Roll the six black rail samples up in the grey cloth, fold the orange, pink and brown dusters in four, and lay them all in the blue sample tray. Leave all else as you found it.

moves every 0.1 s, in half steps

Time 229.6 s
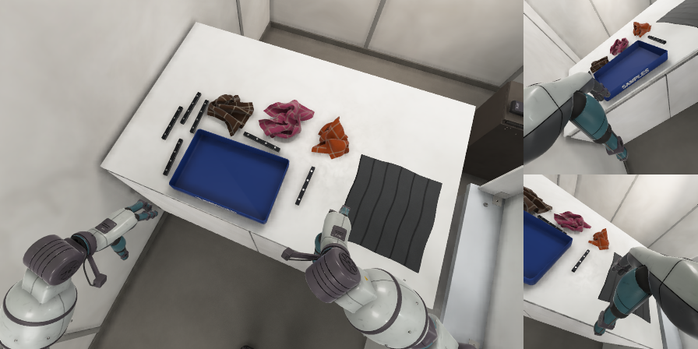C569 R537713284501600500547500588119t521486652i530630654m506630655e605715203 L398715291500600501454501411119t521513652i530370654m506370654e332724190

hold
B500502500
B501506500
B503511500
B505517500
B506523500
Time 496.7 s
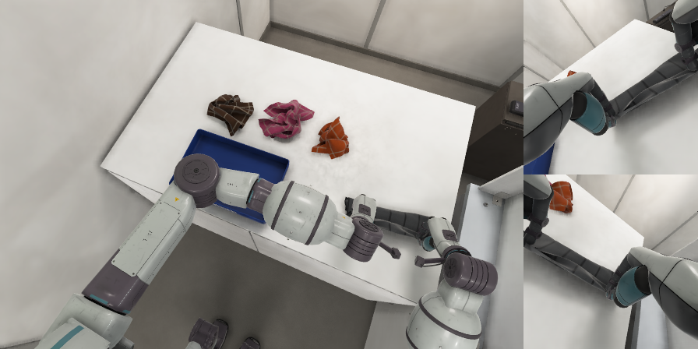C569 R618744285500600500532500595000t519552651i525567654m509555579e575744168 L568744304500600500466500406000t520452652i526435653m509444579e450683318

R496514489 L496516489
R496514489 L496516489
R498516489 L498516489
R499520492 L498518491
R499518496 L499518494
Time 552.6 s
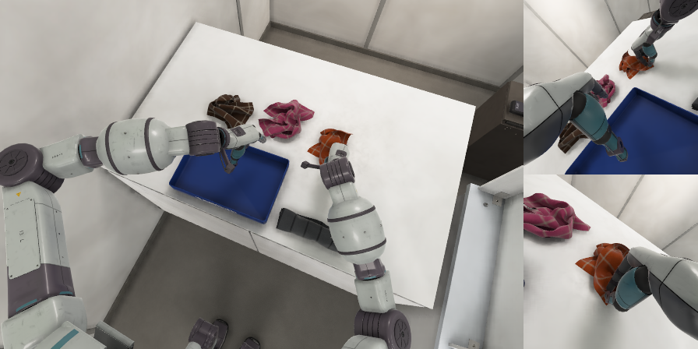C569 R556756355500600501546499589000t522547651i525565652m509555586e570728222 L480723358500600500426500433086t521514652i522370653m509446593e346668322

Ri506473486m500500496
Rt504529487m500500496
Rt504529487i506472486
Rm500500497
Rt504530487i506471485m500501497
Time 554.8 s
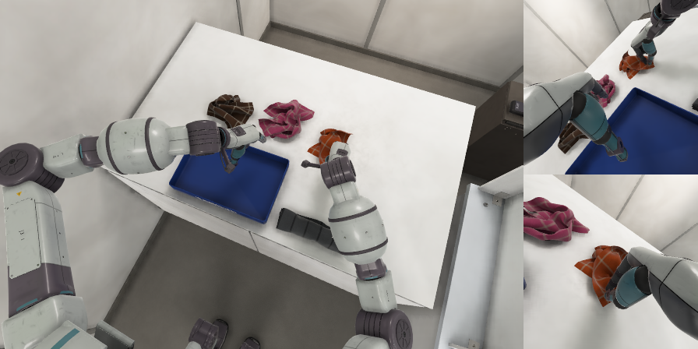C569 R556753355500600501546499589000t522548652i526564654m509556579e571727222 L480723358500600500426500433086t521514652i522370653m509446593e346668322

R500482498i506466482
R500484498
R500488498t505536483i507466481
hold
hold
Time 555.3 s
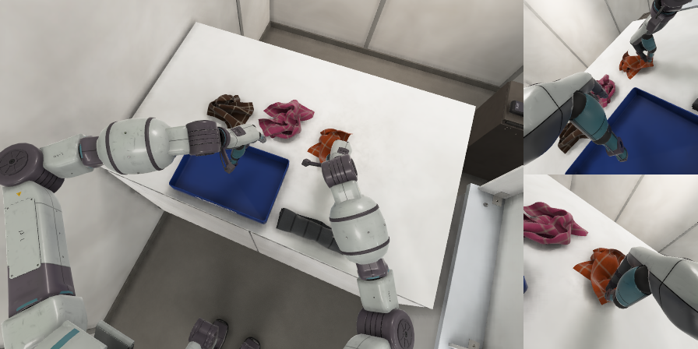C569 R556750354500600501546499589000t521548652i525563654m509556579e571726223 L480723358500600500426500433086t521514652i522370653m509446593e346668322

hold
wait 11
R502490500 Lt500498501i500502501
R504480501502500498500 Lt500495502i500505502
R506466499504500499500 Lt500491502i500508502
R509460498505500497500 Lt500489501i500510501
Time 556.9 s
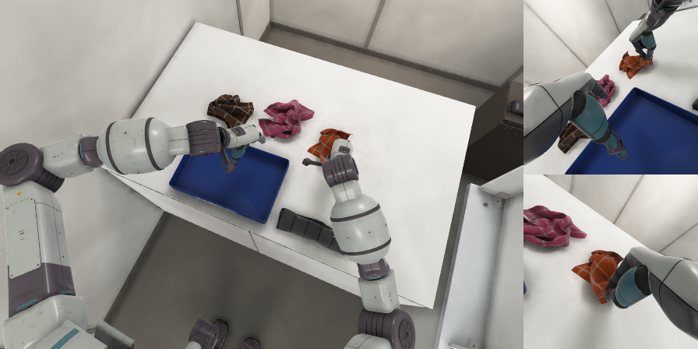C569 R556746354501600502546497589000t521548652i525563654m509556579e572725223 L480724358500600500426500433078t521509653i522376655m509446593e346668322

R511452498505502497500 Lt500489500i500509500
R509452498505502497500e514480501 Lt500490500i500508499
R509452498505500497500 Lt500490500i500507499
R511452498507500497500 Lt500490500i500509500
R509454496507500497500 L502500498498498500500t500489500i500510500
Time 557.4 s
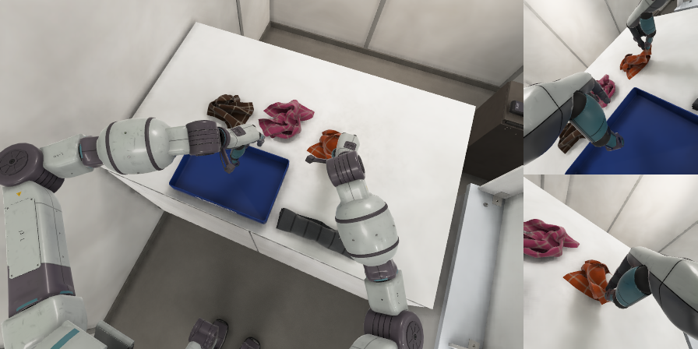C569 R559734354504600507546492588000t520549652i525563654m509556579e575721222 L480723358500600500426500433055t521493654i522391655m509446593e346668322

R509450494507500497500 L504500499498498498500t500490500i500511500
R512446488507500497500i507465481 L506498499496498497500t500499500i500503500
R515438486509500496500 L506498499497496495500t501488499i501513499m500500497
R515436484509500496500e523478488 L508498499495496495500t500501500i500502500m499500500
R515438483509500496500 L509498498495496495500t500497500
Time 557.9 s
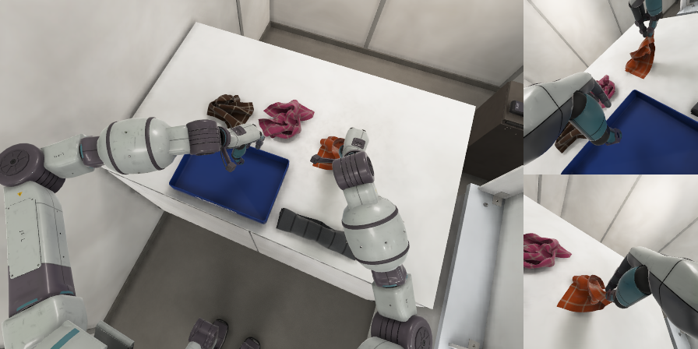C569 R562720351507599514546484587000t519549652i526562654m509556579e579717220 L481723358503600497428500431035t522481653i522406654m509446592e346669323

R515436483509500496500 L510496500493494495500i499496500m500500501
R513436482509500496500t507536483 L511496498493494493500
R513438482509500496500 L511498498495494493500
R514438480509500496500 L509498498495494493500e502498500
R514438478509500496500 L511498498493494493500
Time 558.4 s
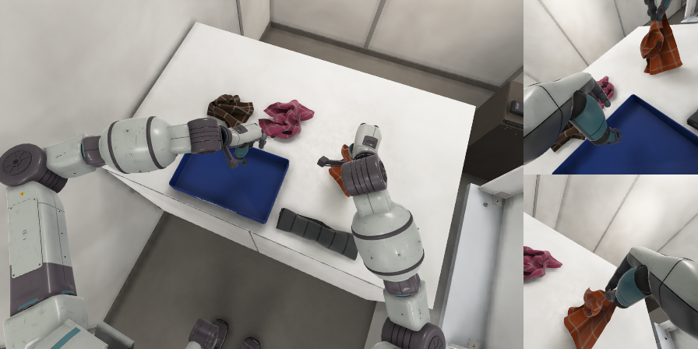C569 R565705348511597521545476586000t519549652i526562654m509556579e584712217 L484723357508599493431500428038t522482653i521402654m509446593e347669323

R515438476509500494500 L512496500491494492500
R515440474509502494500e521478484 L514498499492494490500
R515440474509502496500 L514498499492494490500
R511438472509500496500 L514500499492494488500
R511440472509500496500 L516498499490494488500
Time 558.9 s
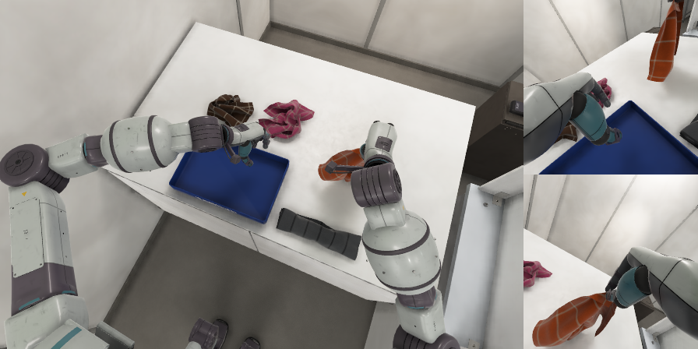C569 R569687341516594530544466583000t519549652i526562654m509556579e588707213 L488722356517597485435500424038t522482653i521402654m509446593e347671323

R512442470509500496500 L516498499490494488500
R513442472509500496500 L516496499492494488500
R510452477507500495500 L513498498494496491500
R507464483507500497500 L511500498495496493500
R503482492
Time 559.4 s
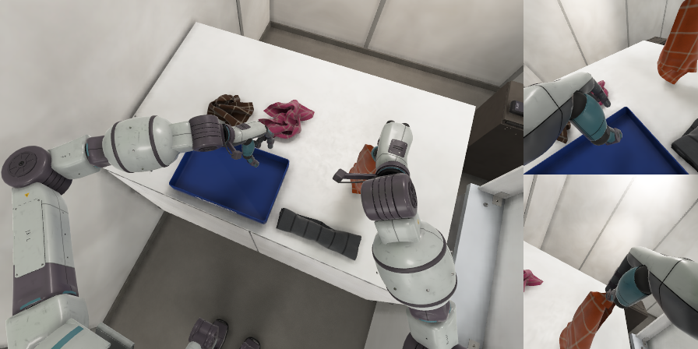C569 R572674335519591537542458580000t519549652i526562654m509556579e591704210 L492721356526594480439500421038t522482653i521402654m509446593e348673323

hold
hold
hold
hold
hold
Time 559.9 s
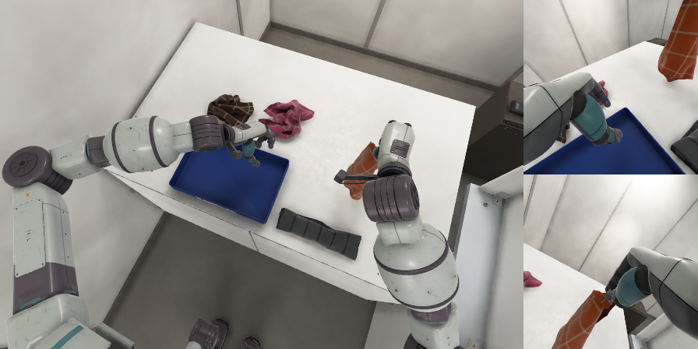C569 R572674335519591537542458580000t519549652i526562654m509556579e592703209 L492721356527594480439500421038t522482653i521402654m509446593e348673323

hold
hold
hold
hold
hold
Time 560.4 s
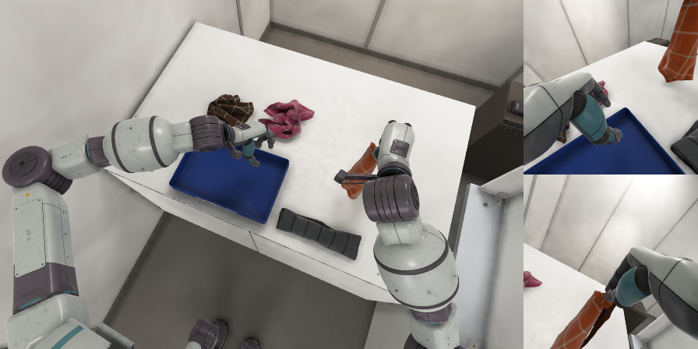C569 R572674335519591537542458580000t519549652i526562654m509556579e592703209 L492721356527594480439500421038t522482653i521402654m509446593e348673323

hold
hold
hold
hold
hold
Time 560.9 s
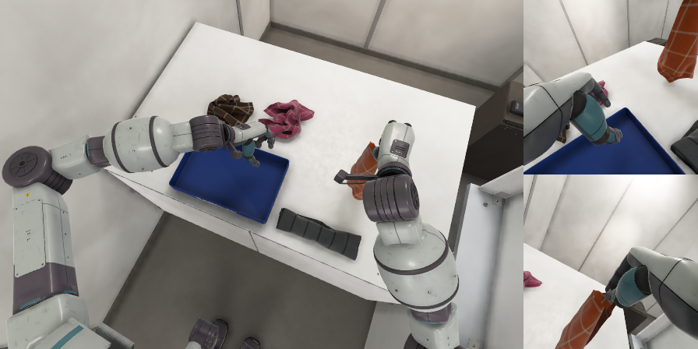C569 R572674335519591537542458580000t519549652i526562654m509556579e592703209 L492721356527594480439500421038t522482653i521402654m509446593e348673323

hold
hold
hold
hold
hold
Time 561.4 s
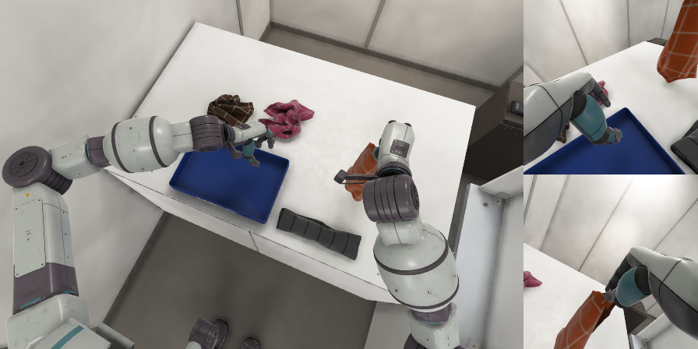C569 R572674335519591537542458580000t519549652i526562654m509556579e592703209 L492721356527594480439500421038t522482653i521402654m509446593e348673323

hold
hold
hold
hold
hold
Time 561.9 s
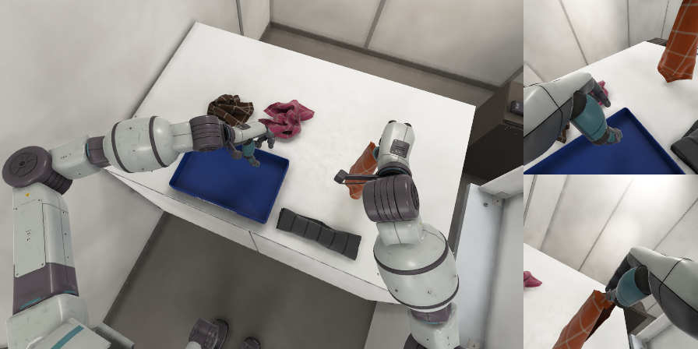C569 R572674335519591537542458580000t519549652i526562654m509556579e592703209 L492721356527594480439500421038t522482653i521402654m509446593e348673323

hold
hold
hold
hold
hold
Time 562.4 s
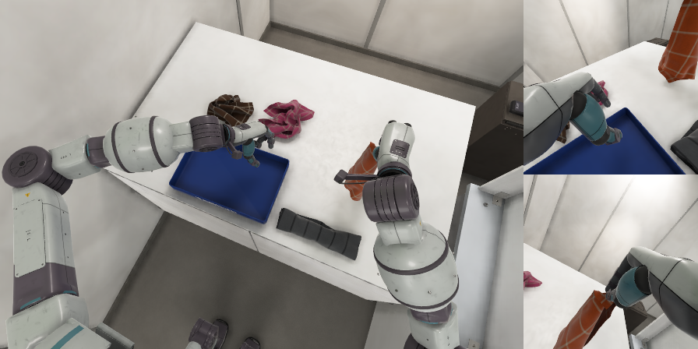C569 R572674335519591537542458580000t519549652i526562654m509556579e592703209 L492721356527594480439500421038t522482653i521402654m509446593e348673323

hold
hold
hold
hold
hold
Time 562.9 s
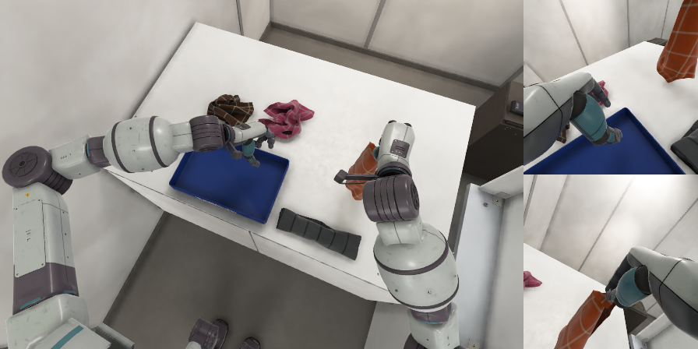C569 R572674335519591537542458580000t519549652i526562654m509556579e592703209 L492721356527594480439500421038t522482653i521402654m509446593e348673323

hold
hold
hold
hold
hold
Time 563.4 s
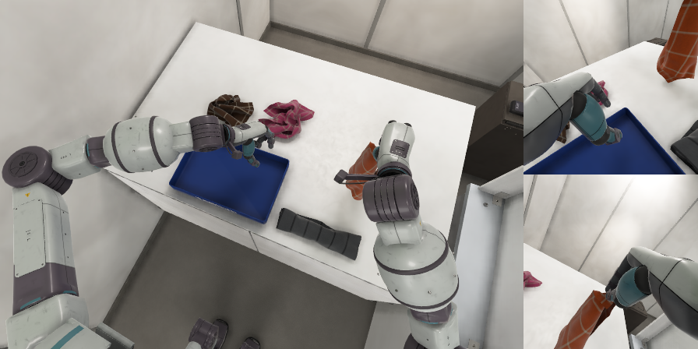C569 R572674335519591537542458580000t519549652i526562654m509556579e592703209 L492721356527594480439500421038t522482653i521402654m509446593e348673323

hold
hold
hold
hold
hold
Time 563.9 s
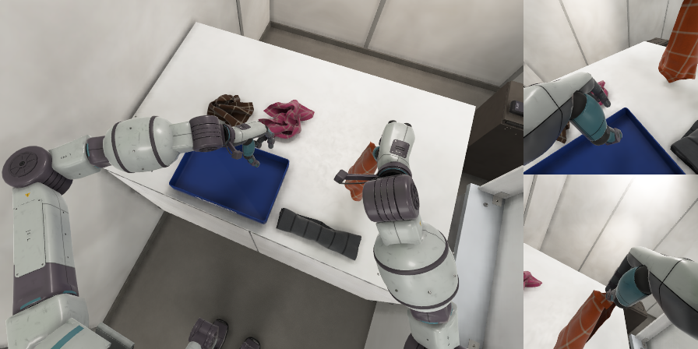C569 R572674335519591537542458580000t519549652i526562654m509556579e592703209 L492721356527594480439500421038t522482653i521402654m509446593e348673323

hold
hold
hold
hold
hold
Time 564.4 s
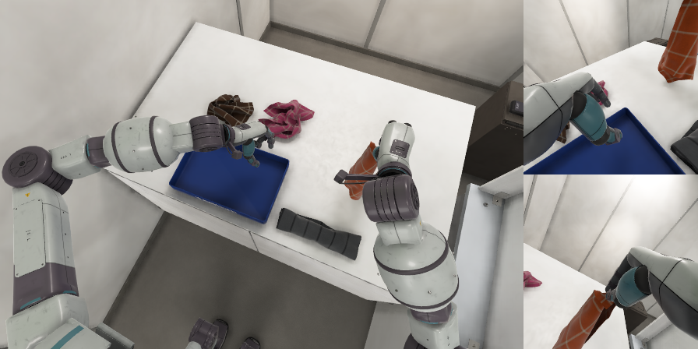C569 R572674335519591537542458580000t519549652i526562654m509556579e592703209 L492721356527594480439500421038t522482653i521402654m509446593e348673323

hold
hold
hold
hold
hold
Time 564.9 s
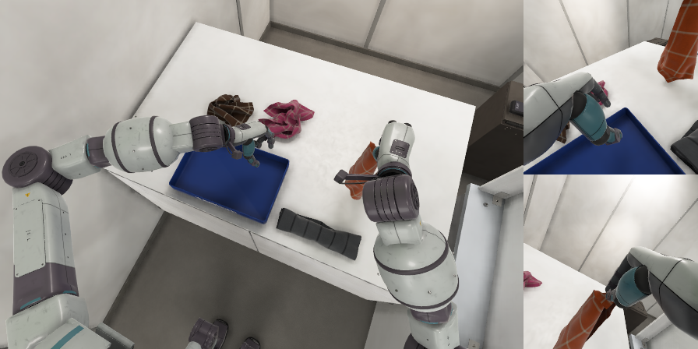C569 R572674335519591537542458580000t519549652i526562654m509556579e592703209 L492721356527594480439500421038t522482653i521402654m509446593e348673323

hold
hold
hold
hold
hold
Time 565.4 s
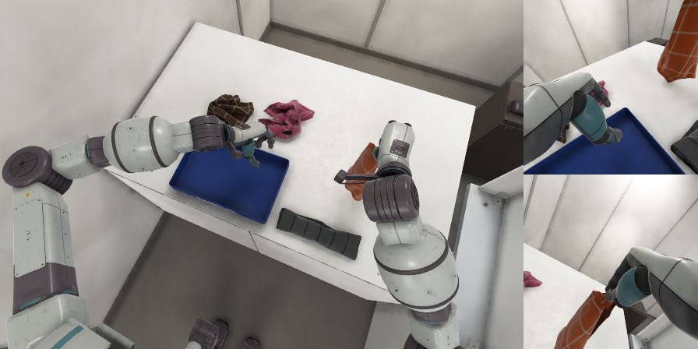C569 R572674335519591537542458580000t519549652i526562654m509556579e592703209 L492721356527594480439500421038t522482653i521402654m509446593e348673323

hold
hold
hold
hold
hold
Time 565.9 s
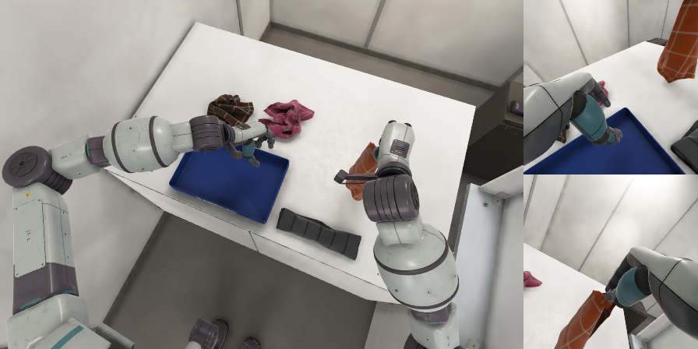C569 R572674335519591537542458580000t519549652i526562654m509556579e592703209 L492721356527594480439500421038t522482653i521402654m509446593e348673323

hold
hold
hold
hold
hold
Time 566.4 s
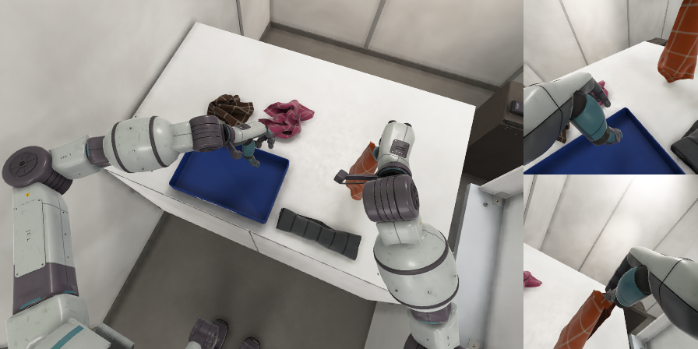C569 R572674335519591537542458580000t519549652i526562654m509556579e592703209 L492721356527594480439500421038t522482653i521402654m509446593e348673323

hold
hold
hold
hold
hold
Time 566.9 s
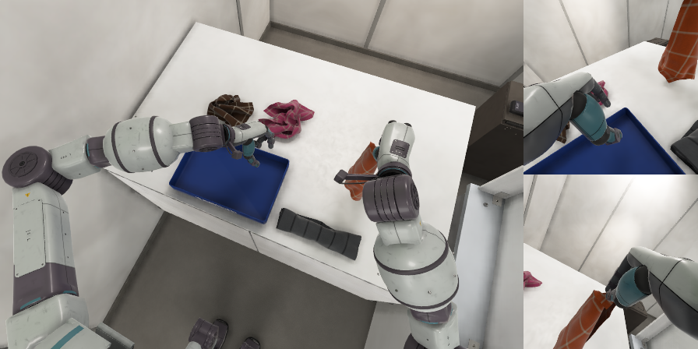C569 R572674335519591537542458580000t519549652i526562654m509556579e592703209 L492721356527594480439500421038t522482653i521402654m509446593e348673323

hold
hold
hold
R500500500500494500500 L510498502496502497500t500496500i500503500
R500500500500488500500e509494483 L520494502495502495500t500493500i500506500
R504500499498480500500 L535490500495502493500t500490500i501509501
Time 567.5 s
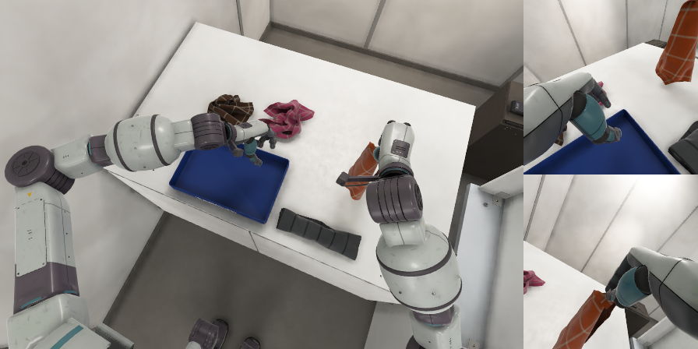C569 R572674335518591538538458583000t518549652i526562654m509556579e592703208 L495720356529593477438500421032t521478654i521405654m509446593e349674323

R506498499498476500500 L545484500493504493500t500490500i501511501e528500511
R504498501500472502500 L551484499492504490500t500493499i501507499m500500499e536498515
R504498503500470502500 L550484503492504490500t500501500i500502500m500500501
R504500503498470502500 L549488501494504491500t499500500i500502500m500500501
R504496503498470502500 L549484501494504491500t500497499i500505499m499500500
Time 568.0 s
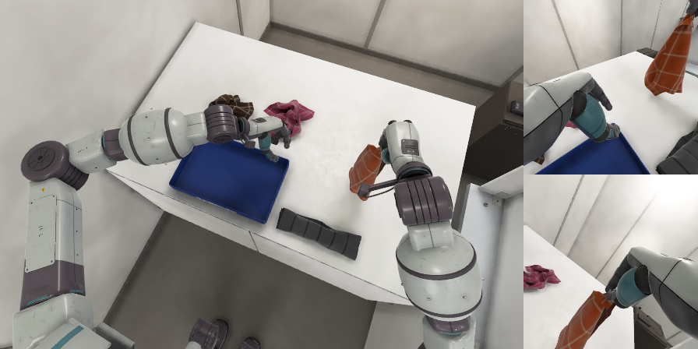C569 R573674335509592539518460590000t518549652i526561654m509556579e595702203 L507716356534589471436500424022t521472653i522413655m509446593e358674327

R504498501500472502500 L547486501492504490500t501483496i502517496m500500497
R504498501500472502500 L549486501492504490500t500498500i500499500m500499500
R504500501498470502500 L549486501492504490500i499495501m500500501
R504500503498470502500 L549486499494504491500
R506500503498472500500 L545490496494502491500e531506506
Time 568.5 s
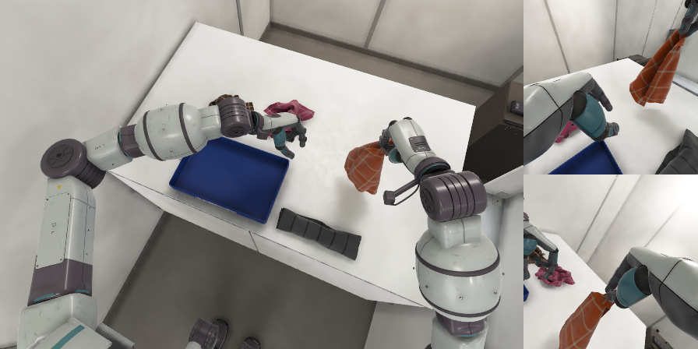C569 R573674335498593538493462592000t517549652i526561654m509556579e596700201 L520712355540584463432499426018t521468653i523415654m508446593e367677329

R504500503498472500500 L546492494494502491500e533504506
R502498502498472500500 L544492494494504491500
R502502502498470502500 L544496494493504493500
R503500505498470500500i506468482 L544494494493504493500
R505500505496472499500 L542496492495504493500
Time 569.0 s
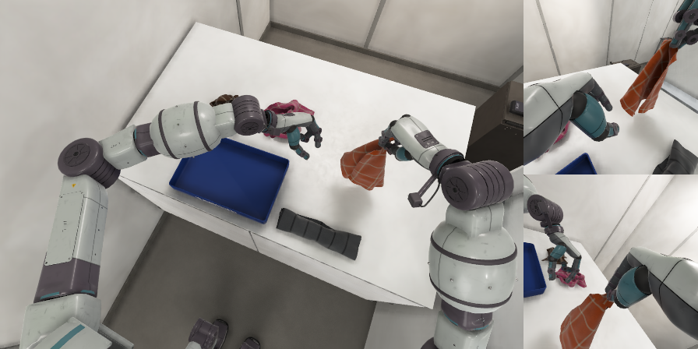C569 R573674336489593534469464588000t516550652i526560653m509556579e595699204 L532710353544578456430500429018t521469653i523415655m508446593e377679330

R503500505496472499500 L542496492495504493500
R502500502496472499500 L542496492495504495500
R502500502496472499500 L542496492493502495500e536508503
R503498505496472499500 L543498490493502493500e534508502
R501500504496472499500 L541498489495504493500e534508502
